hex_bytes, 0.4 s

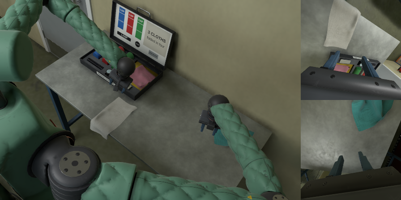R 312 1135 699, -1 100 1, 94 1 -34, 46. L -135 1126 952, -26 94 22, -82 -34 47, 66. Base. Camera 1317, 3 79 61, 100 -3 0

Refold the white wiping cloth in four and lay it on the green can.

81E8607F77E98087FD95680A81B7F6800800800659800800800
